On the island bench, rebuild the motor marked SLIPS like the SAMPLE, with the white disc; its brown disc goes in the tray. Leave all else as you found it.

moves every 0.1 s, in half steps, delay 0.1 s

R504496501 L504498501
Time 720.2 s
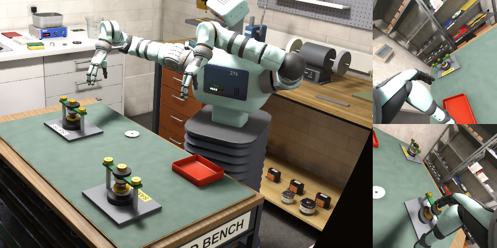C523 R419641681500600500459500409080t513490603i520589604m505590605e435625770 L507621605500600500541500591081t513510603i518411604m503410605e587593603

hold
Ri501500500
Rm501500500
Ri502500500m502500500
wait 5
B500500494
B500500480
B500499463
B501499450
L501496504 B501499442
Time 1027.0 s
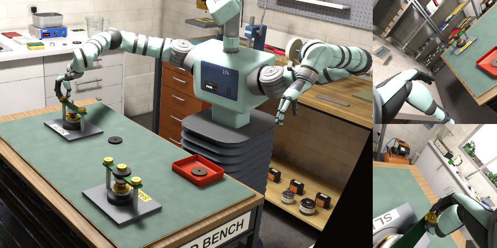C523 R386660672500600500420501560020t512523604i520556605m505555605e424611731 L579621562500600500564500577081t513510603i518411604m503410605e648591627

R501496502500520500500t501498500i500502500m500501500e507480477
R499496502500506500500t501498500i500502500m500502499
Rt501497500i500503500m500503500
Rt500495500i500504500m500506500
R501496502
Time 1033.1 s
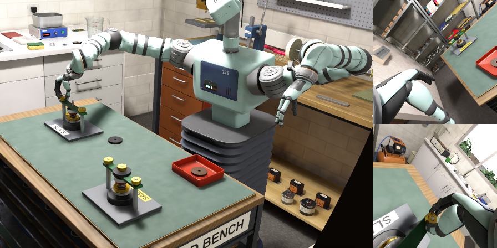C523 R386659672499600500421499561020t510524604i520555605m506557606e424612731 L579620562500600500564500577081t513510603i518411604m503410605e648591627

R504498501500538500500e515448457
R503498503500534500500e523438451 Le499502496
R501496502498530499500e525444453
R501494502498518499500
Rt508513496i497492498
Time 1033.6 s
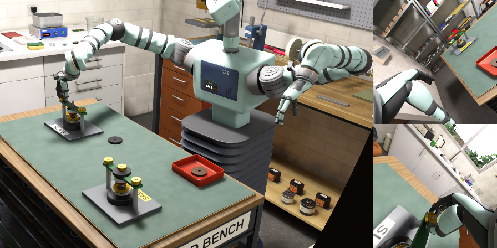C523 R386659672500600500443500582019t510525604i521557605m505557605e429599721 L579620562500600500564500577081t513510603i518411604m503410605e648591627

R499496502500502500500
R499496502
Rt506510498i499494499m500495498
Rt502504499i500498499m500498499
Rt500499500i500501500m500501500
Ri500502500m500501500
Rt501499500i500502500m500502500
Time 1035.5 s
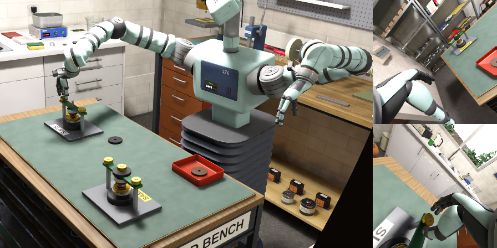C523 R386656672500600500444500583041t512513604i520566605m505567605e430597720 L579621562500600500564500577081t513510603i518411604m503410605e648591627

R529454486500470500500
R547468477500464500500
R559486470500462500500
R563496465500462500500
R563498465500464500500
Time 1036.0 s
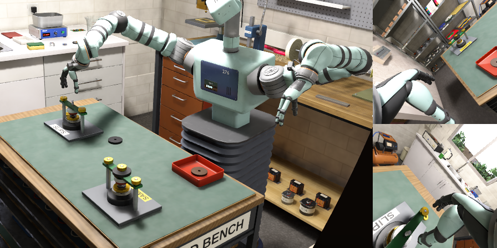C523 R396648667499600500424500565064t512501604i520578605m505578605e431591723 L579620562500600500564500577081t513510603i518411604m503410605e648591627

R565498465500464500500
R565498465500464500500
R563498465500464500500
R562498467501464498500
R564498467499464498500
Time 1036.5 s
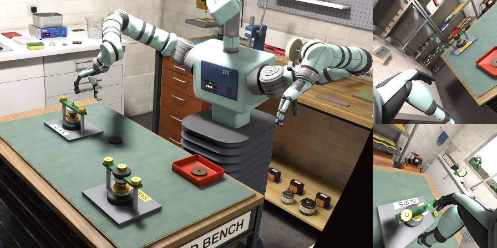C523 R414648656498600500406498535065t512501604i520578605m505578605e432590721 L579621562500600500564500577081t513510603i518411604m503410605e648591627

R563498465498462499500
R563500465500462500500
R562504467500464500500
R560516468501464498500
R555528471501464498500
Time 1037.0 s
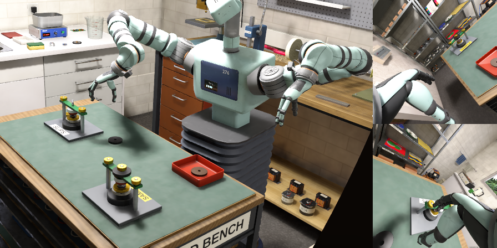C523 R431649646498600500400498500065t512501604i520578605m505578605e433590716 L579621562500600500564500577081t513510603i518411604m503410605e648591627

R544542478498464499500
R534556485498462499500
R519564491500462500500
R509568497500464500500
R504570501498464499500
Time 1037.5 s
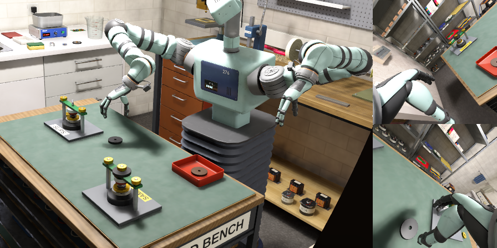C523 R442662639498600500406498465065t512501604i520578605m505578605e431600712 L579621562500600500564500577081t513510603i518411604m503410605e648591627

R501570504498464499500
R499558504498464499500
R499542504500466500500
R499522504500478500500
hold
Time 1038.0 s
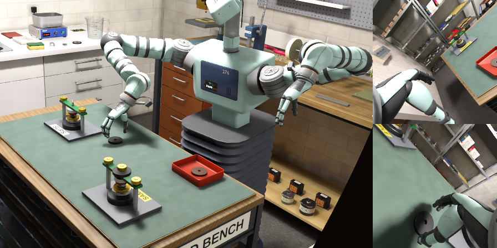C523 R443679639498600500424498435065t512501604i520578605m505578605e426614717 L579621562500600500564500577081t513510603i518411604m503410605e648591627

hold
hold
R499506504
R497516503t500504500i500496500m500497500
R497518503t500506500i500494500m500495500
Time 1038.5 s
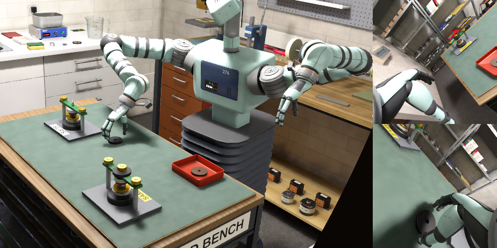C523 R443681639498600499426498433065t512501604i520578605m505578605e426615718 L579621562500600500564500577081t513510603i518411604m503410605e648591627

R499516504i500494500m500495500
Rt500502500i500499500m500499500
R501500502t500506500i500497500m500498500
Rt501509500i500496500m500496500
R499498502t501512500i500494500m500494500
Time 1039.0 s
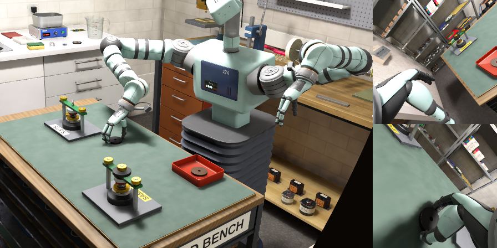C523 R442685639499600499426498433054t512506604i520572605m505574605e426617718 L579621562500600500564500577081t513510603i518411604m503410605e648591627

Rt501512500i500494500m500494500
hold
Rt501512499i499493500m500495500
hold
hold
R499488502m500496499
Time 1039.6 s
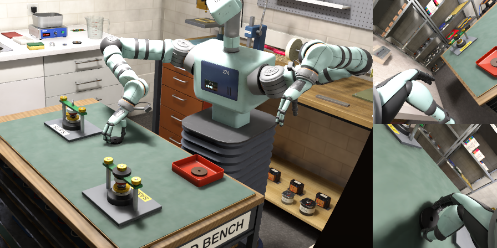C523 R442685639499600499426499433046t513510605i520569605m505569605e426617718 L579621562500600500564500577081t513510603i518411604m503410605e648591627

R499472502
R499444502
R501420502
R499404504
R494398506
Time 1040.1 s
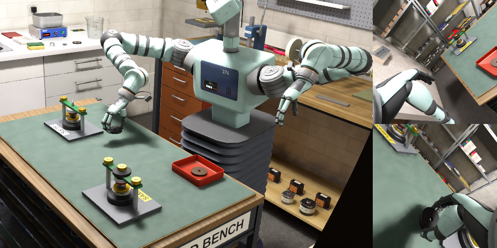C523 R442671639499600499426498433046t513511605i520569606m505569605e426611720 L579621562500600500564500577081t513510603i518411604m503410605e648591627

R479402513
R460412521
R436434531
R419458538
R411480544
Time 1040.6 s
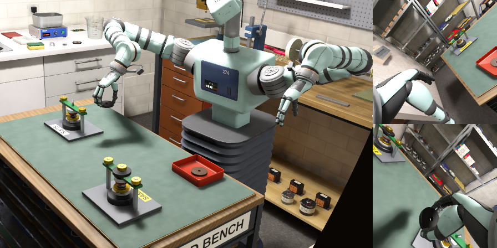C523 R431649644499600499426498433046t513511605i520569606m505569605e427600731 L579621562500600500564500577081t513510603i518411604m503410605e648591627

R409492546
R407498545
R409498544
R421500539
R438504531
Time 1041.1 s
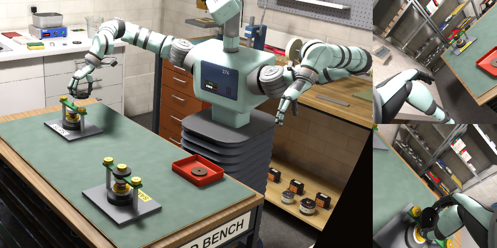C523 R406648656499600499426499433046t513511605i520569606m505569605e427603746 L579620562500600500564500577081t513510603i518411604m503410605e648591627

R460514521
R479524513
R492516506
hold
hold
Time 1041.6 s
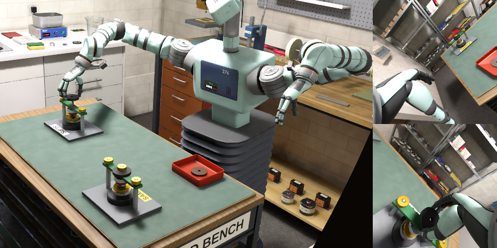C523 R398652660499600499426498433046t513511605i520569606m505569605e427605750 L579620562500600500564500577081t513510603i518411604m503410605e648591627

Rt500512498
hold
R502500501
R504502501
R504504501
R501502502
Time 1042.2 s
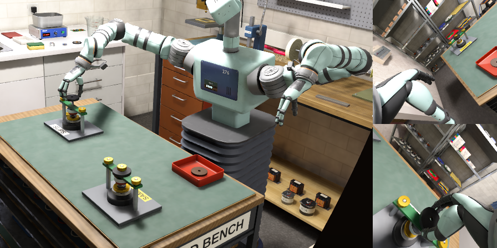C523 R398653660499600499426498433046t512511604i520569606m505570605e427605750 L579620562500600500564500577081t513510603i518411604m503410605e648591627

R501502502
R501502502
R501504502
hold
R502500501
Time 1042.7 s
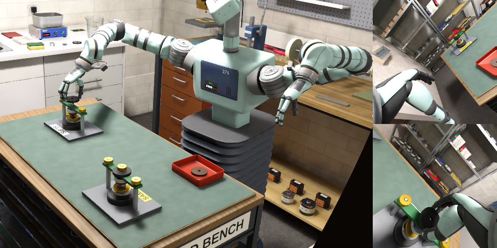C523 R398654660498600499426498433046t512511604i520569606m505570605e426606750 L579620562500600500564500577081t513510603i518411604m503410605e648591627

hold
hold
hold
R499510502
R499522502
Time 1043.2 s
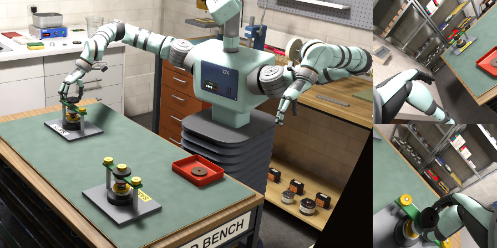C523 R398655659499600499426498433046t512511604i520569606m505570605e426606750 L579620562500600500564500577081t513510603i518411604m503410605e648591627

R501520502
R501514502t501509499i499495499m501496499
Rt500503500i500498500m500499500
R501500502t500499500i500501500m500501500
Rt500499500i500502500m500502500
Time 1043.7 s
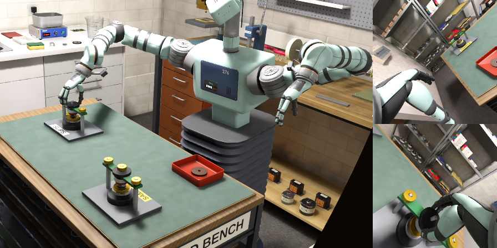C523 R398660660499600499426498433047t512510604i520570605m505570605e426608750 L579620562500600500564500577081t513510603i518411604m503410605e648591627

Rt500498500i500502500m500502500
Rt500498500i500502500m500503500
Rt500494500i500505500m500505500
Rt500493500i500506500m500505500
Rt501494500
hold
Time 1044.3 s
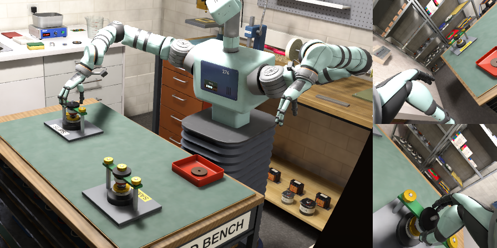C523 R398660660499600499426498433060t512503604i520576605m505576605e426608750 L579620562500600500564500577081t513510603i518411604m503410605e648591627

hold
hold
R501486502
R501474502t500504500i500498500m500497500
R501464502t500509500i500492500m500492500
R499456504t500513500i500489500m500488500
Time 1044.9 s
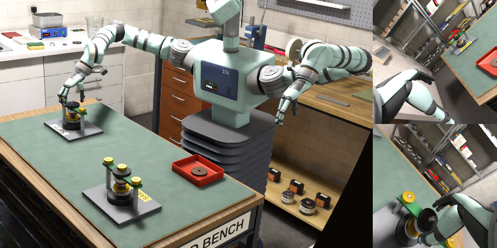C523 R398657660498600499426498433062t513502604i520577605m505577605e426607750 L579620562500600500564500577081t513510603i518411604m503410605e648591627

R494454513501500498500t500502500i500493500m500493500
R489460528t500505500i500499500m500498500
R481476551t500501500i500498500m500498500
R473490569t500504500i500496500m500497500
R467500582t500501500i500499500m500499500
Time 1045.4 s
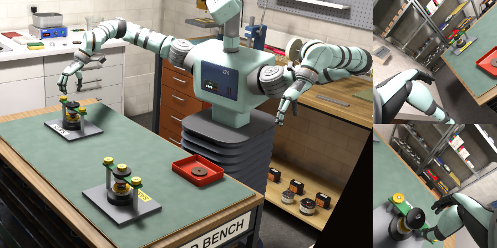C523 R396648666499600499426499433044t513511604i520568606m505567605e428604755 L579621562500600500564500577081t513510603i518411604m503410605e648591627

R463510587t500506499i499497499m500497499
R467528580t500501500i500499500m500499500
R473548569t500504500i500497500m500498500
R481570551t500499500i500499500m500500501
R489584530
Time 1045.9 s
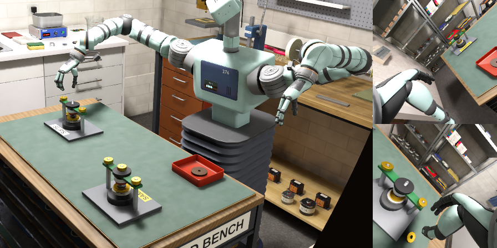C523 R387654687499600499426499433036t513515604i520565605m505564605e434603770 L579620562500600500564500577081t513510603i518411604m503410605e648591627

R496588513t500499500
R499582504501500498500
R502562501
R502540501e491510487
R503520503e495498488
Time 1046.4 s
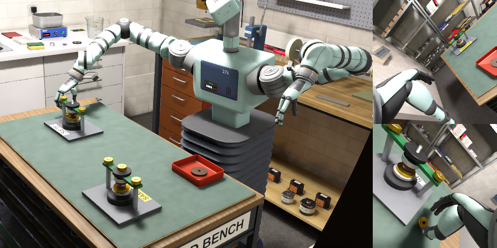C523 R385677691501600500426500433036t513515604i520564605m505564606e433608770 L579620562500600500564500577081t513510603i518411604m503410605e648591627

Re498496493
hold
hold
R498506501
R496516501502500501500t500503500i500498500m500496499
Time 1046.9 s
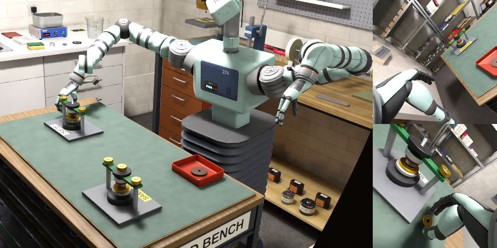C523 R385680691500600500426500433036t513515604i520564605m505564606e432608769 L579620562500600500564500577081t513510603i518411604m503410605e648591627

R498518501t500505500i500496500m500495499
R502516501i500496500
R502508501t500502500i500499500m500499500
Rt500506499i500498500m500497500
Rt499500500i500501500m501500500
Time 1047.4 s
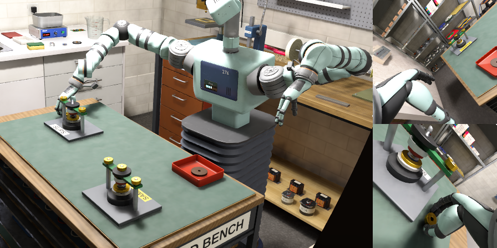C523 R384684691500600501426501433028t513519604i520560605m505559605e431609767 L579620562500600500564500577081t513510603i518411604m503410605e648591627

Rt500505499i500497499m500498499
Rt501509498i500495499m500495499
Rt501513497i499493499m500493498
hold
Rt501511497i499494499m500493498
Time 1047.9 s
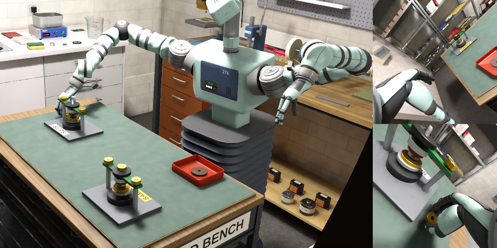C523 R384684691500600500426501433021t513524603i520557604m505557605e431609767 L579620562500600500564500577081t513510603i518411604m503410605e648591627

Rt501511497
Rt501512497
R501494502
R501486502
R502474501500498500500
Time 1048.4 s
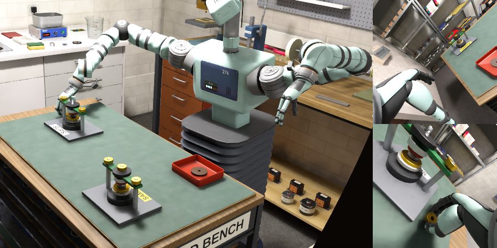C523 R384684691500600500426501433020t513524604i520556605m506557605e431609767 L579620562500600500564500577081t513510603i518411604m503410605e648591627

R502460501500484500500
R502450501498470499500
R502446501498464499500
R502448501500464500500
R499448502500464500500
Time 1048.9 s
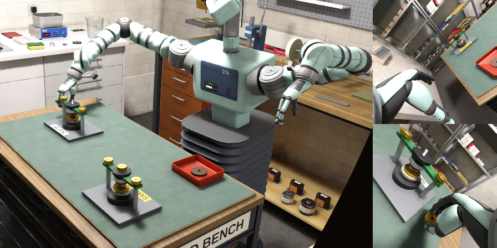C523 R384674691501600500440500420020t513524604i520557605m506557605e433606770 L579620562500600500564500577081t513510603i518411604m503410605e648591627

R499448502500462500500
R502448499500462500500
R505448497500464500500
R506450495500464500500
R505450489500462500500
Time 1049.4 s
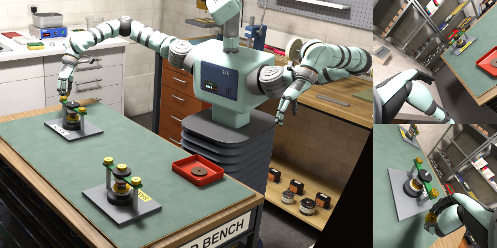C523 R384660691500600500471500404020t513524604i520557605m506557605e434605770 L579620562500600500564500577081t513510603i518411604m503410605e648591627

R510454482500462500500
R513458477500464500500t499512497
R515462471500464500500
R517470465500464500500
R518478462500464500500
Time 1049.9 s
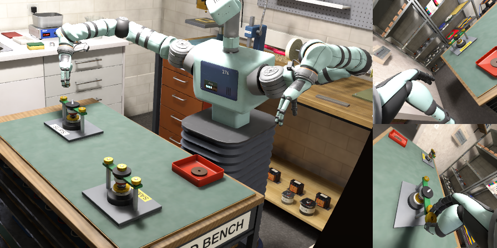C523 R387649685500600500507500400020t512524604i520556605m506557605e430606763 L579620562500600500564500577081t513510603i518411604m503410605e648591627

R520484460500464500500
R521490458500464500500
R522492456500464500500
R522496456500466500500
R522498456500466500500e490524436
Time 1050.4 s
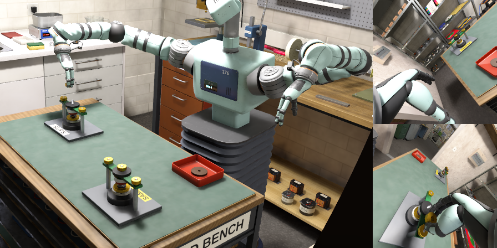C523 R392645673500600500541500409020t512524604i520556605m506557605e426608749 L579620562500600500564500577081t513510603i518411604m503410605e648591627

R522496456500464500500e491534433
R520498460500464500500e494532429
R516506467500464500500e499530433
R513512477500466500500e503530440
R507508490500480500500t502512497i500495499m499493498
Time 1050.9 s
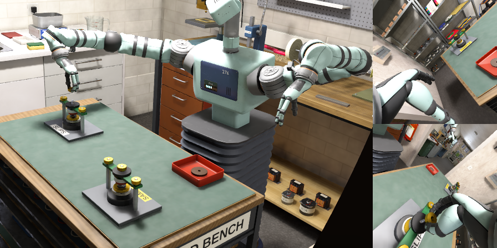C523 R397646661500600500569500428020t512524604i520556605m506557605e424615731 L579621562500600500564500577081t513510603i518411604m503410605e648591627

R502500499499494502500
hold
hold
R501504502
R501510502
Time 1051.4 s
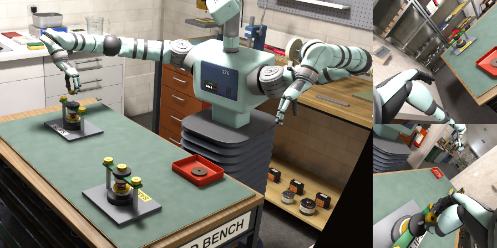C523 R398647660500600500576500435020t513524604i520556605m505557605e424618727 L579620562500600500564500577081t513510603i518411604m503410605e648591627

R501514502e499516498
R503514503e497522495
R503512503
R501510502
R501506502
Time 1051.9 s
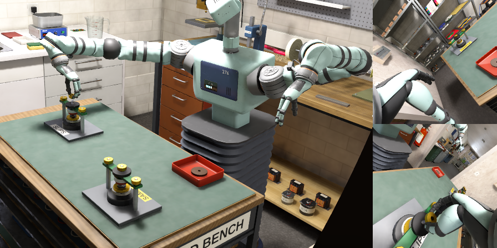C523 R398652660500600500576500435020t513524604i520556605m505557605e424621727 L579620562500600500564500577081t513510603i518411604m503410605e648591627

R501502502
R501502502
R502504501t500512496
R502502501
R501502502
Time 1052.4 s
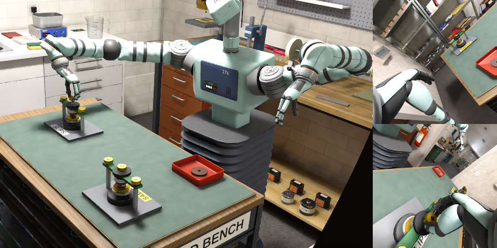C523 R398654660500600500576500435020t513524604i520556605m505557605e424623728 L579620562500600500564500577081t513510603i518411604m503410605e648591627

hold
hold
hold
R501504502
R501512502500502500500
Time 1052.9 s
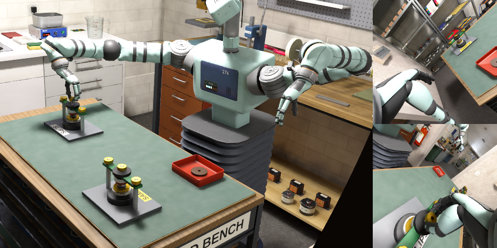C523 R398654660500600500576500435020t513524604i520556605m505557605e424623728 L579620562500600500564500577081t513510603i518411604m503410605e648591627

R501508502500518500500
R503500503498540499500t499511497i499494499m500492497
R501498502500564500500
R501498502500584500500
R501500502500598500500
